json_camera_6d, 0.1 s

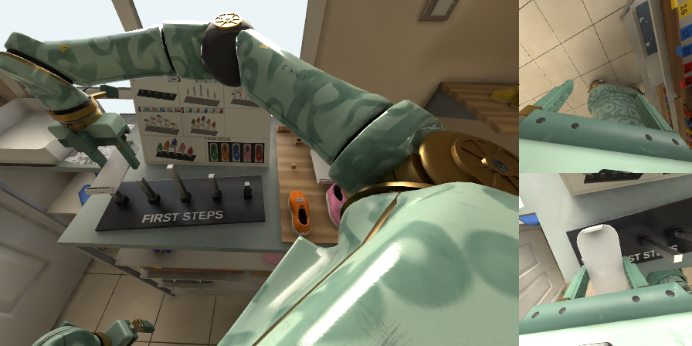R -327 -22 451, 1 65 76, 100 -4 2, 57. L -322 435 468, 0 65 76, 65 -58 50, 110. Base. Head -50 49. Camera 1298, 0 -65 -76
{"right": {"position": [-0.327, -0.022, 0.451], "rotation": [-0.048, -0.758, 0.651, 0.999, -0.045, 0.021], "gripper": 0.057}, "left": {"position": [-0.322, 0.435, 0.468], "rotation": [-0.762, -0.490, 0.424, 0.648, -0.575, 0.499], "gripper": 0.110}, "base": [0.000, 0.000, 0.000], "head": [-0.866, 0.857]}

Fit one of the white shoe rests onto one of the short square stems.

{"right": {"position": [-0.369, 0.001, 0.469], "rotation": [-0.056, -0.763, 0.644, 0.998, -0.041, 0.039], "gripper": 0.047}, "left": {"position": [-0.322, 0.435, 0.468], "rotation": [-0.762, -0.490, 0.424, 0.648, -0.576, 0.498], "gripper": 0.110}, "base": [0.000, 0.000, 0.000], "head": [-0.866, 0.858]}
